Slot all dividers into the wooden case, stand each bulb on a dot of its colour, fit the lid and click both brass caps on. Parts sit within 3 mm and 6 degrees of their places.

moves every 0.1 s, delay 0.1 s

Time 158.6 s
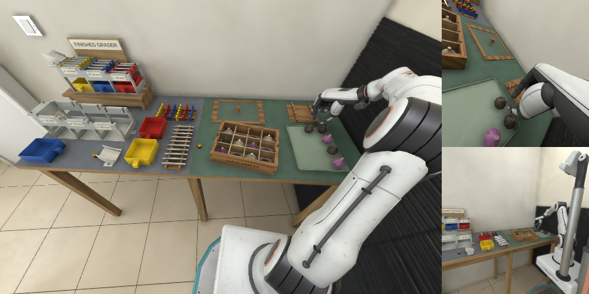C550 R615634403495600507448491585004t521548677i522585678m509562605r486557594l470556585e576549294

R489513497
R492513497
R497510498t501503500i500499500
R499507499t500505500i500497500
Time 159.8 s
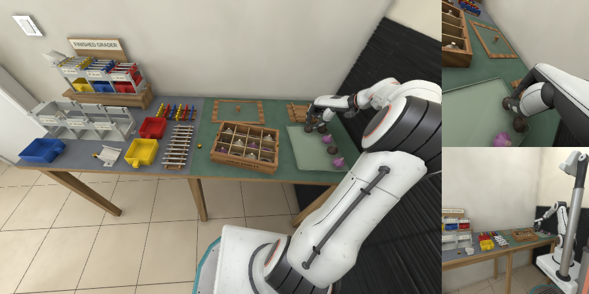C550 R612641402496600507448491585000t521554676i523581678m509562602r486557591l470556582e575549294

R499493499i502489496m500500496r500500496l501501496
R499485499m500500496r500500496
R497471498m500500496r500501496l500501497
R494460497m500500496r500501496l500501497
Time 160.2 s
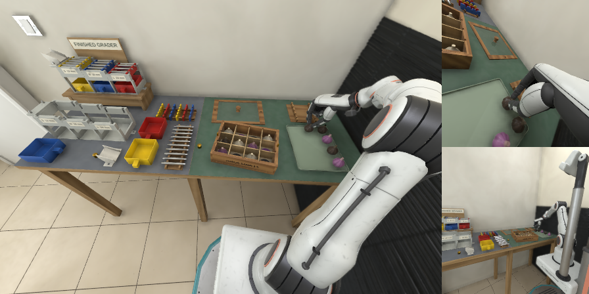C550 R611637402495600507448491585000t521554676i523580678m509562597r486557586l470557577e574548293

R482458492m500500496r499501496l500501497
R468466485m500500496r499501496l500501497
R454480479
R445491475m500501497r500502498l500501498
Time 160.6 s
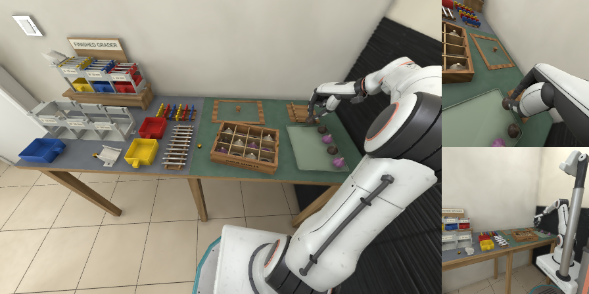C550 R602621398496600508449491585000t521554676i523580678m509562592r486558581l469559573e564540283

R440498472
R439499472
R440499472m500501499r499502499
R439499471
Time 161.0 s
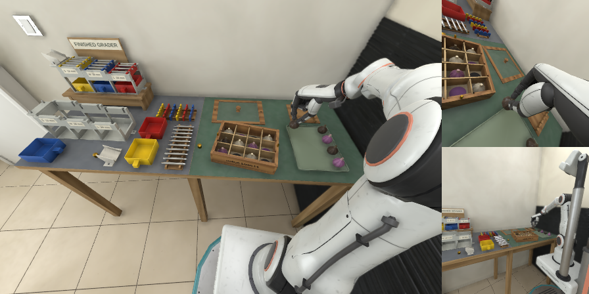C550 R576621386496600508449491585000t521554676i523580678m509563589r486560580l469559572e549533266

R440499472
R439499472
R440499473
R440499473
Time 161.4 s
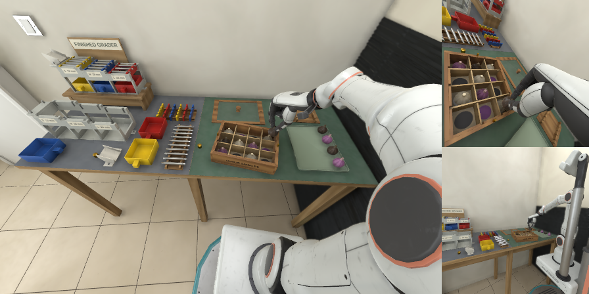C550 R549621374496600508449492585000t521554676i523580678m509564589r485561579l469559572e540532246

R442499473
R443499474
R453499478
R463501483
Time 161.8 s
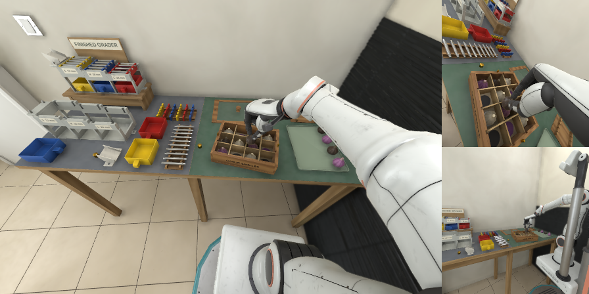C550 R525621362497600507449492585000t521554676i523580678m509564589r485561579l469559572e542535230

R479505490
R491508496
R498506499
hold
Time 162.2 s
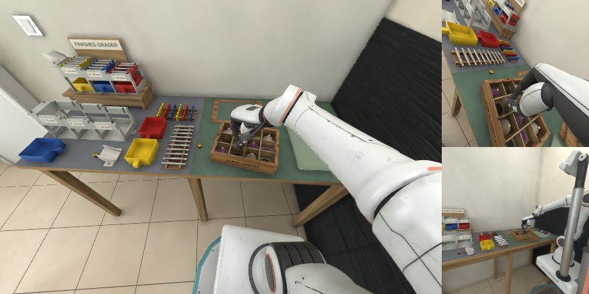C550 R516623358496600507449492585000t521554676i523580678m509564589r485561579l469559572e544536228

hold
R500499500t502512497
hold
hold
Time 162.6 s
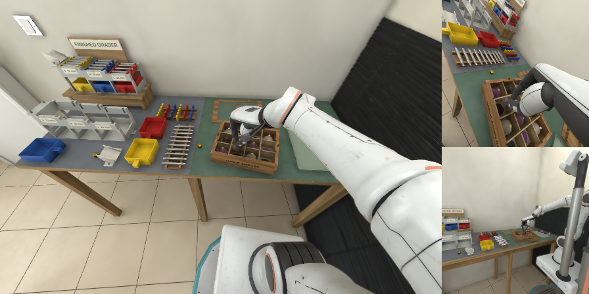C550 R516623358496600507448492585000t521554676i523580678m509564589r485561579l469559572e543536228

hold
hold
R502500500
hold
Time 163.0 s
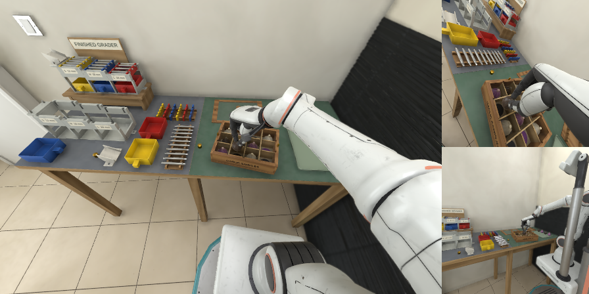C550 R516623358496600507448492585000t521554677i523580678m509564589r485561579l469559572e543536228

hold
R501500500
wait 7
R500504500
R500511499
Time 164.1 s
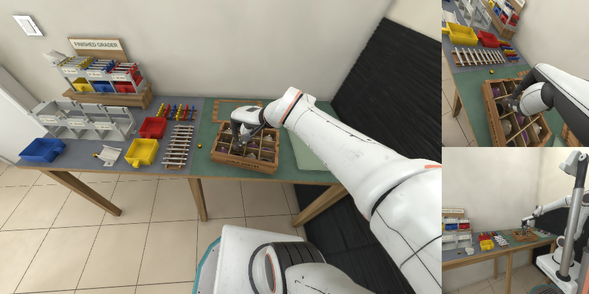C550 R516624358496600507448492585000t521554677i523580678m509564589r485561579l469559572e543536229

R500520499
R500527500
R500528500t503512496
R501522499
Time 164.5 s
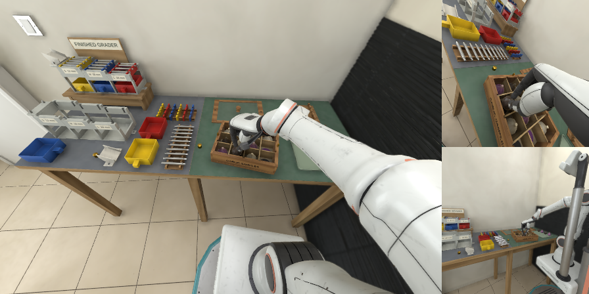C550 R516635358496600507448492585000t521554677i523580678m509564589r485561579l469559572e543535233

R501516499
R501510500t502509497i501492497
Rt500503499i500497499
R501501499t500499500i500501500
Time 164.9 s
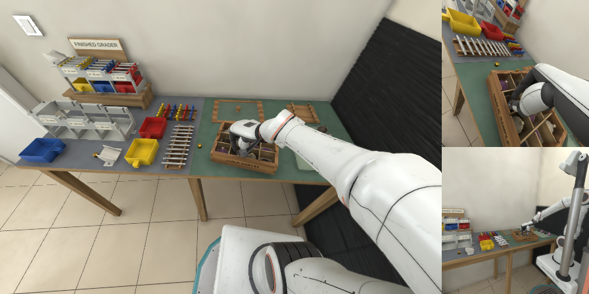C550 R516640358496600507448492585000t522555676i523581678m509564589r485561579l469559572e543534235

Rt500498500
Rt500498500i500501500
R500501500t500497500i500502500
hold
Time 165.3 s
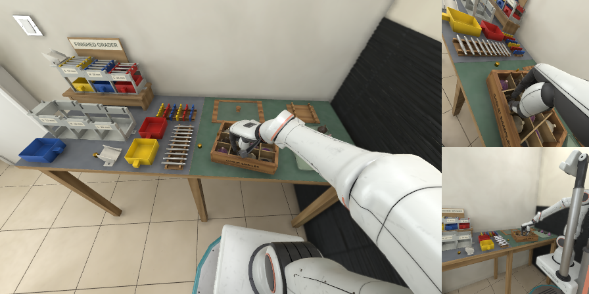C550 R516640358496600507448492585001t521552677i523583678m509564589r485561579l469559572e543534235

hold
hold
R501499500r501500500l499500500
hold
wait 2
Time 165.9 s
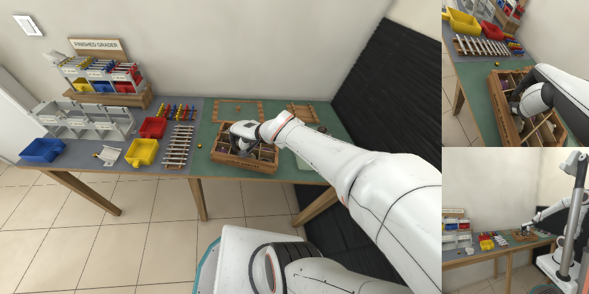C550 R516640358496600507448492585003t521550676i523585678m509564589r486561579l467559572e543534235

R500493500r499500500l501500500
R501486500
R502477500t500498500m500500503r499499502l502498503
R506473499i499499500m500495506r500496505l501499503
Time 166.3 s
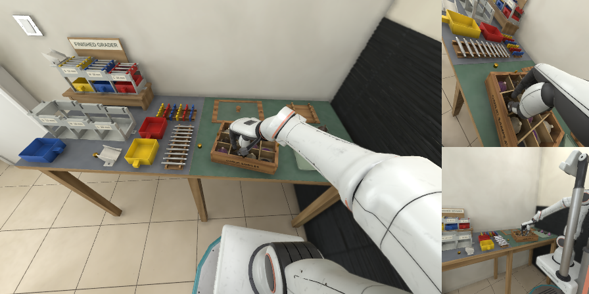C550 R517635358496600507448491585003t521550676i523585678m510564589r486561580l468559572e543535232

R517479501500502500500t500498500i499500500m500499508r500497509l501498508
R530490502500503500500m500497507r500499505l501499505
R545497503500504500500m499501509r500500503l502497505
R557500504499505500500r500500503l501498504
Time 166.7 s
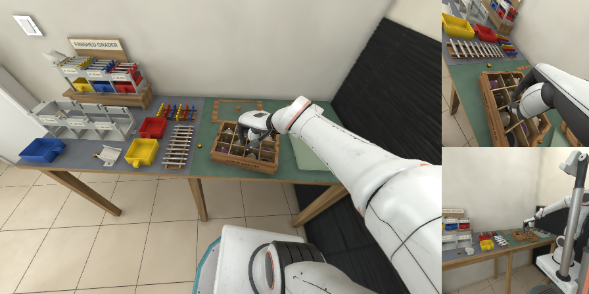C550 R529629359496600508452491587003t521548676i522585678m509560599r486558587l469556579e540535230

R564501504499505500500m499502505
R567501504499506499500m500501503r500500503l500500503
R566501504499506499500m500500502r500500503
R566501505499506499500r500500503l501501502
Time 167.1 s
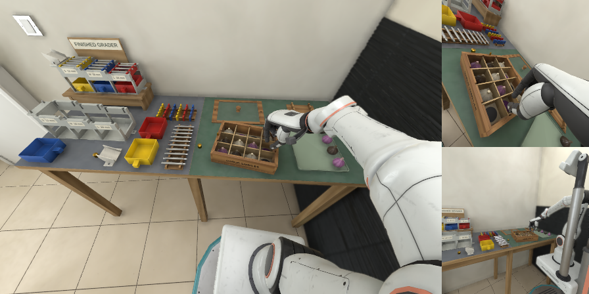C550 R557629361495600508459490591004t521548676i522585678m509562605r486557592l469555584e536533240

R567501505500506499500
R567501504500506498500
R567501504499506498500
R567500505499506499500
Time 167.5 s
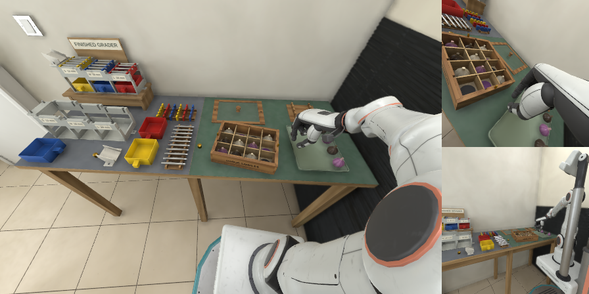C550 R585629364496600509467490594004t521548676i522585678m509562605r486558593l470556585e542532254

R566500505499506499500
R566501504500506498500
R564501504500506498500
R560500504500505499500
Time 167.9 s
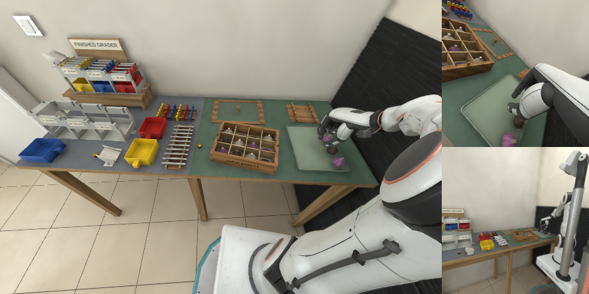C550 R613629366497600509476491597004t521548676i522585678m509562605r486558594l470556585e556534265

R551502504500505499500
R537504503500504498500
R521507502
R510510501
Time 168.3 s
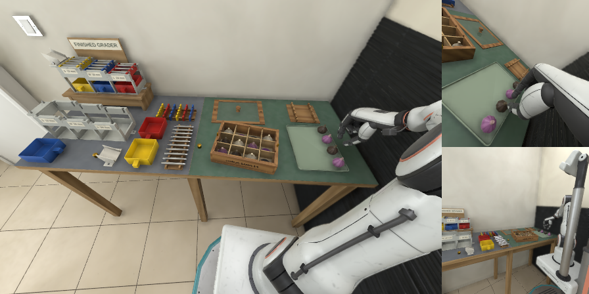C550 R631631367497600508480491598004t521548676i522585678m509562605r486558594l470556585e566537271

R502508500
hold
hold
hold
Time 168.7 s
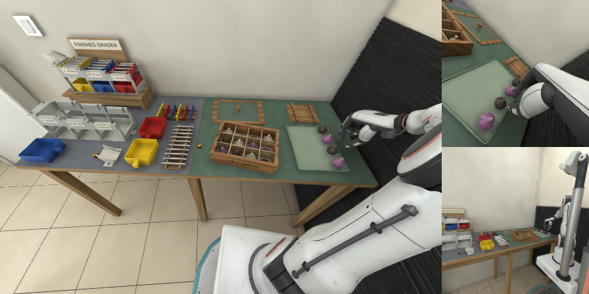C550 R632633367498600509481491598004t521548676i522585678m509562605r486558594l470556585e566537272

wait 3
R499499499
hold
R499499499
hold
hold
R496502500
R493506500
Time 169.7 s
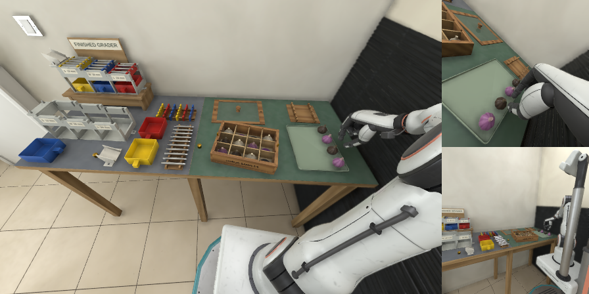C550 R631633367498600509481491598004t521548676i522585678m509562605r486558594l470556585e566537272

R492511501
R491514501
R493512500
R497509500t500502500i500498500
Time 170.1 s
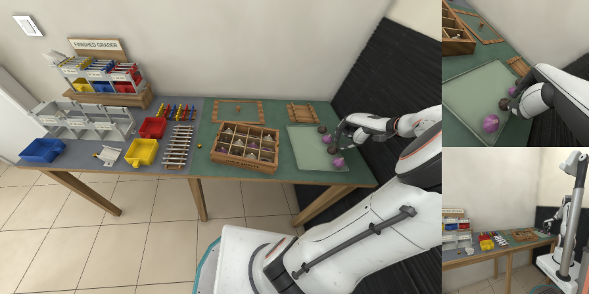C550 R628638368498600508481491598004t521548676i522585678m509562605r486558594l470556585e566537272

R499506500t500505500i501495500
R499505500
Rt500504500i501495500
Rt500500499i500499500
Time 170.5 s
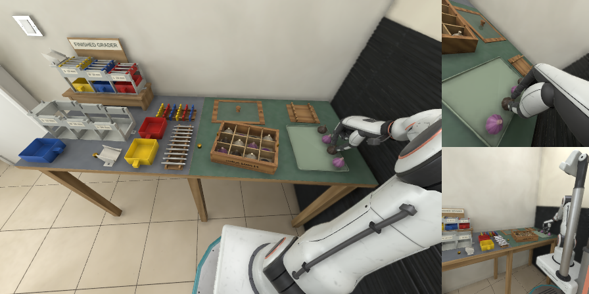C550 R627641368498600509481491598000t521552677i523581678m509562605r486558594l470556585e566537272

Rt500505498i500495498m500500499r500500499l500500499
R500500499t501509497i501491496m500499495r500500496l500500496
Rt502512497i502489496l501500496
Rt501512497m500500495r500500496l501501496
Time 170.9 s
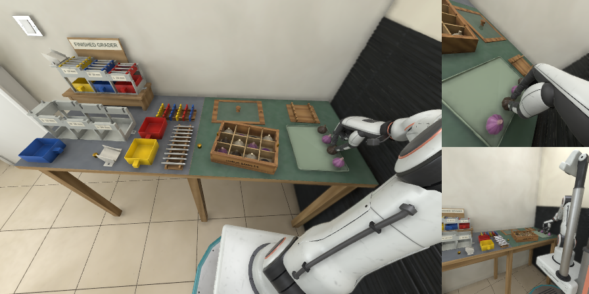C550 R628641368498600509481491598000t521552676i523579677m509561602r486557591l470556582e566537272

R499498499m500500495r500500496l501501496
R499493500r500501496
R499485500m500500496r500501496l500501497
R497471500m500500496r500501496l500501497
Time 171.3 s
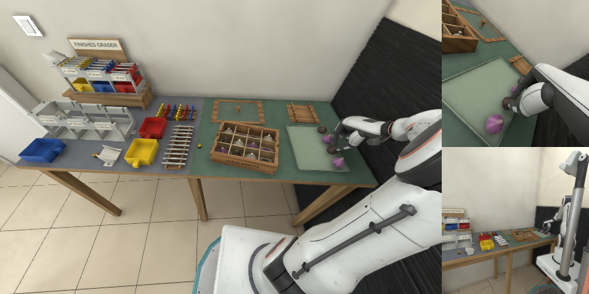C550 R627639368498600509481491598000t522553676i523580678m509562597r486558586l470557578e565537272

R493461501
R481460503500498500500m500500496r500501496l500501497
R467467506499496501500
R452479510499495501500m500501497r499501497l500501498
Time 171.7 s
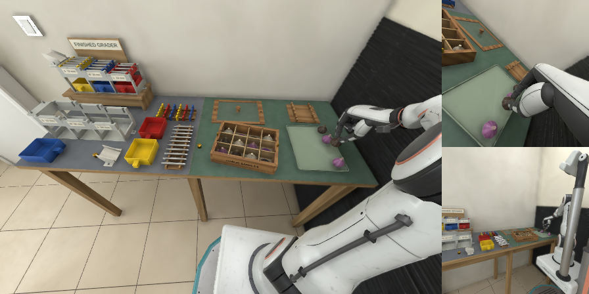C550 R622624369498600509479491597000t522553676i523580678m509562592r486559582l469558574e558534267

R441491513500493500500
R435498513500492500500m500502498r499502499l500501499
R433499513500492501500
R434499513501492501500
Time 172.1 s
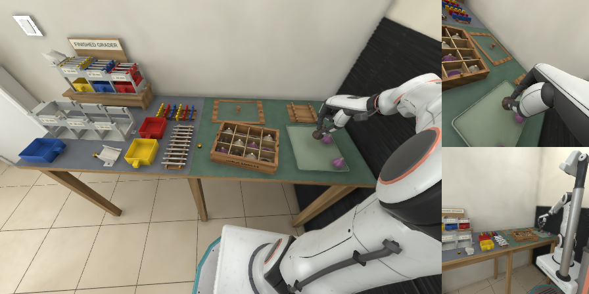C550 R596621374498600508469492595000t522553676i523580678m509564590r485560580l469560572e549533262

R434499514501493501500
R435500514501493501500
R435500513501492501500
R436500513501492501500
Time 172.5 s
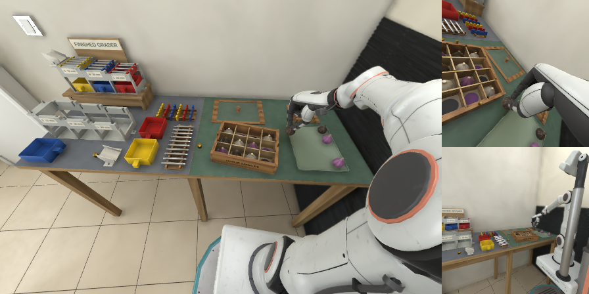C550 R568621380498600507459492591000t522553676i523580678m509564589r485561580l469560572e544532257

R440499513501493501500
R450500510501494502500
R462502507501496502500
R478506505501497502500
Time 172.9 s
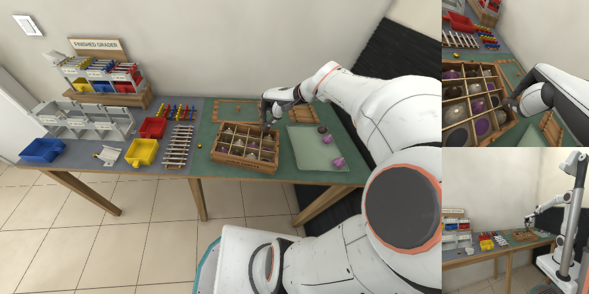C550 R544621385497600507450492586000t522553676i523580678m509564589r485561580l469560572e544532257

R490509502
R498506500
R500502499
hold
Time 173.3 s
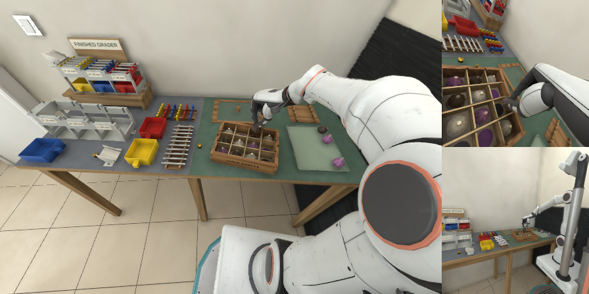C550 R539624386495600508448491585000t522553676i523580678m509564589r485561580l469560572e544532258

R501499500500500500500
hold
hold
R500500499
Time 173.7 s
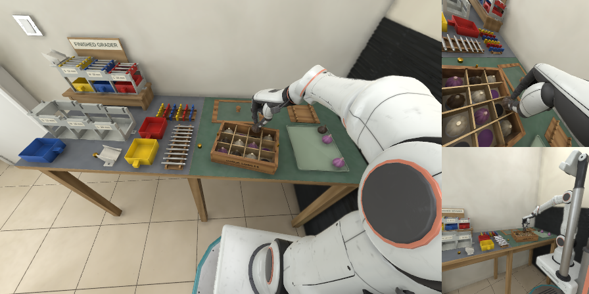C550 R539624386495600507448491585000t522553676i523580678m509564589r485561580l469560572e544532259

hold
R501500499
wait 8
R500504499
R500510499
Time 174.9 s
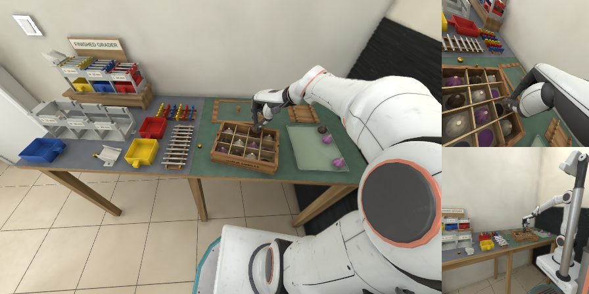C550 R540624386495600508448491585000t522553676i523580678m509564589r485561580l469560572e544532259

R500520499
R500526499
R500527498
R500522499
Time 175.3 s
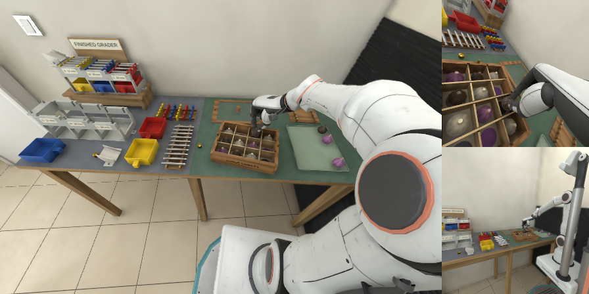C550 R539633385495600507448491585000t522553676i523580678m509564589r485561580l469560572e545532262

R500515499
R500510499t501508497i501492497
R500505499t500503499i500497499
Rt500499500i500501500
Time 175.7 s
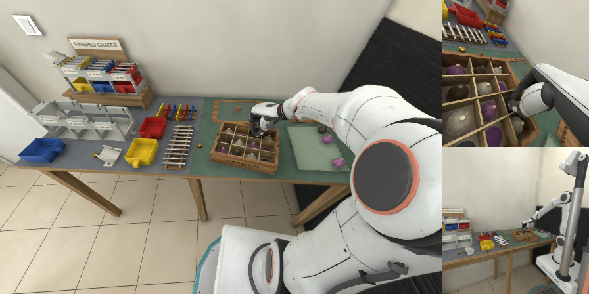C550 R539640385495600507448491585000t522554676i523580678m509564589r485561580l469560572e545533264

Rt500498500i500501500
Rt500498500i500502500
Rt500498500i500502500
Rt500498500
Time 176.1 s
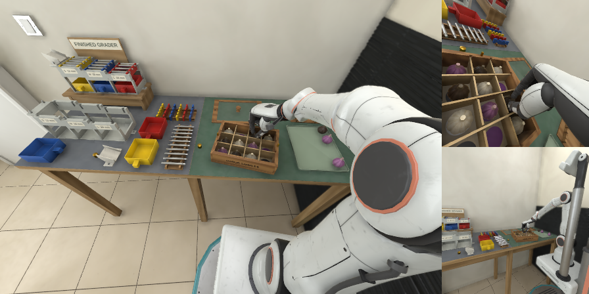C550 R539640385495600507448491585001t521551676i523582678m509564589r485561580l469560572e545533265

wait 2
Rt500499500i499501500m500501504r500497504l500500503
Rm500498509r501497509l500497507
Ri499501500m500495509l501495506
Rm500498508l501497506
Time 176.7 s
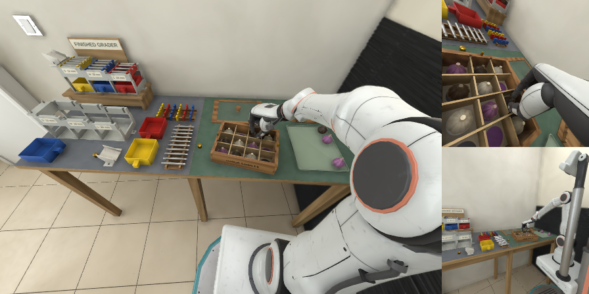C550 R539640385495600507448491585003t521549676i522584678m509563596r486558586l468558577e545533265

Rm499502505r500500503l501501504
Rm499502505r499500503l501501504
R501499499r499500503
R501498499r500500503
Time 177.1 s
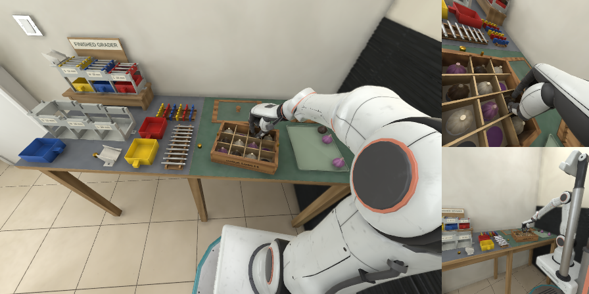C550 R539640385495600507448491585003t521549676i522585678m509563603r486557591l470557583e545533265

Rm500499502r500500503l500499501
R500499500
Rm500500501
hold
R500496499
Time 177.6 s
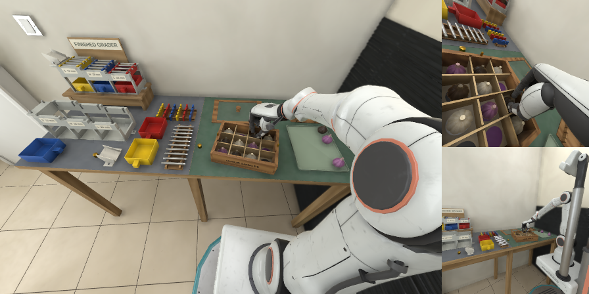C550 R539640386495600507448491585003t521549676i522585678m509562605r486557594l469555584e545533265

R500490499
R501482499
R503474498
R510474496500501500500
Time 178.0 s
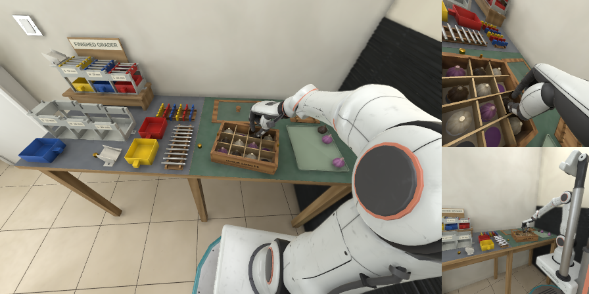C550 R540634385495600508449491585003t521549676i522585678m509562605r486557594l469555584e544532261

R520485491500503500500
R533494486500505500500
R547499481499506500500
R555500478499507500500
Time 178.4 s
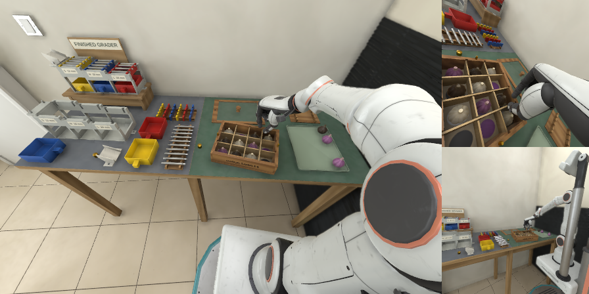C550 R551628381496600508453491588003t521549676i522585678m509562605r486557594l469555584e544532256

R559500476499508500500
R561500475499509499500
R562501475499509499500
R561501475499508499500
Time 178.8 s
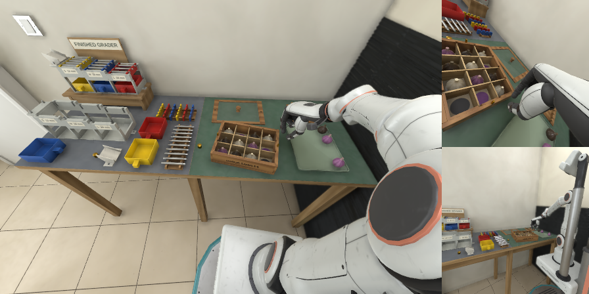C550 R576628371496599509464490593003t521549676i522585678m509562605r486557594l469555584e543532255

R561500475499508499500
R561500475499508499500
R561501476498508499500
R561501476498509499500
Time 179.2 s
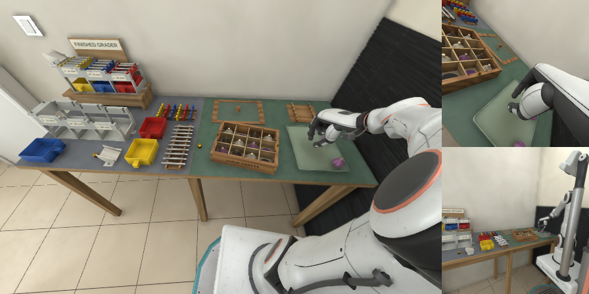C550 R602628361497599510476490596003t521549676i522585678m509562605r486557594l469555584e548532258

R559500477499508499500
R550501479499507499500
R540504484499506499500
R527507490499504498500
